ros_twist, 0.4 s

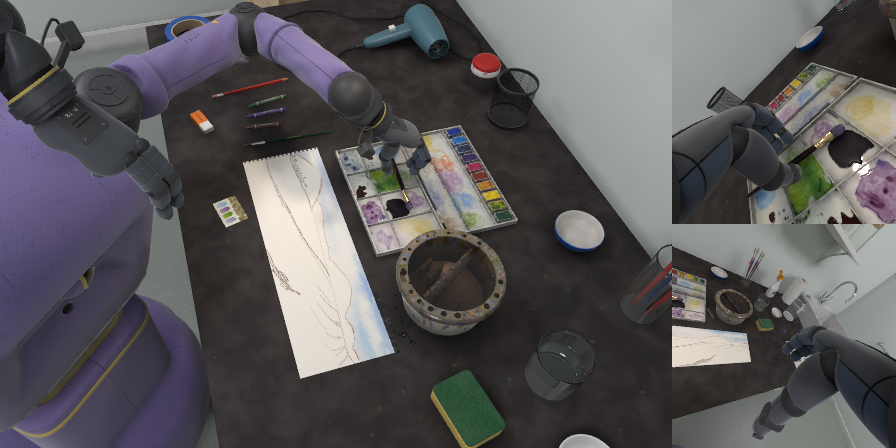R 407 75 343, 0 0 -100, 100 0 0, 83, tips 17 -11 104, 26 92 107, 7 92 107. L 574 508 44, 0 0 -100, -75 -66 0, 29, tips 16 -18 106, 26 -63 107, 7 -63 107. Camera 795 -185 826, -27 53 -80, 88 47 1

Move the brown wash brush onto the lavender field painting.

right_twist: {linear: {x: 0.000, y: 0.000, z: 0.000}, angular: {x: 0.00, y: 0.00, z: 0.00}}
right_gripper: {position: 0.083}
right_thumb: {thumb_x: 0.000, thumb_y: 0.000, thumb_z: 0.000}
right_index: {index_x: 0.000, index_y: 0.000, index_z: 0.000}
right_middle: {middle_x: 0.000, middle_y: 0.000, middle_z: 0.000}
left_twist: {linear: {x: 0.000, y: 0.003, z: -0.049}, angular: {x: 0.00, y: 0.01, z: -0.07}}
left_gripper: {position: 0.030}
left_thumb: {thumb_x: 0.000, thumb_y: 0.000, thumb_z: 0.000}
left_index: {index_x: 0.000, index_y: 0.000, index_z: 0.000}
left_middle: {middle_x: 0.000, middle_y: 0.000, middle_z: 0.000}
